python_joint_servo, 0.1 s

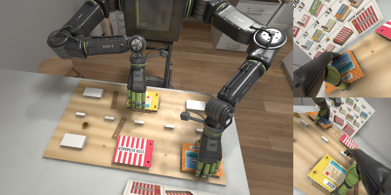R joints 80 23 -86 122 45 -93 91, 415 0 81, -1 4 -100, 100 9 -1, 96, tips 14 -24 116, 22 118 116, 4 119 118, -12 119 114, -28 116 94. L joints 93 41 -111 79 65 -47 56, 631 250 28, -2 -1 -100, -100 -4 2, 96, tips 10 2 125, 22 -116 120, 5 -113 125, -14 -116 119, -28 -112 96. Torso joints 332. Base. Camera 777 59 636, -54 -6 -84, -14 99 2
right.servo_j([1.388, 0.407, -1.508, 2.130, 0.783, -1.630, 1.589])
right.gripper.move(0.096)
right.move_thumb(0.014, -0.024, 0.116)
right.move_index(0.022, 0.118, 0.116)
right.move_middle(0.004, 0.119, 0.118)
right.move_ring(-0.012, 0.119, 0.114)
right.move_little(-0.028, 0.116, 0.094)
left.servo_j([1.618, 0.715, -1.931, 1.382, 1.138, -0.812, 0.975])
left.gripper.move(0.096)
left.move_thumb(0.010, 0.002, 0.125)
left.move_index(0.022, -0.116, 0.120)
left.move_middle(0.005, -0.113, 0.125)
left.move_ring(-0.014, -0.116, 0.119)
left.move_little(-0.028, -0.112, 0.096)
torso.move(0.332)
base.move(0.000, 0.000, 0.000)

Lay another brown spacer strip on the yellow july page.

right.servo_j([1.413, 0.550, -1.490, 2.074, 0.873, -1.348, 1.217])
right.move_thumb(0.015, -0.024, 0.116)
right.move_index(0.022, 0.118, 0.117)
left.servo_j([1.619, 0.715, -1.931, 1.382, 1.139, -0.813, 0.974])
left.gripper.move(0.086)
left.move_thumb(0.009, -0.007, 0.126)
left.move_index(0.021, -0.112, 0.122)
left.move_middle(0.005, -0.110, 0.125)
left.move_ring(-0.014, -0.114, 0.119)
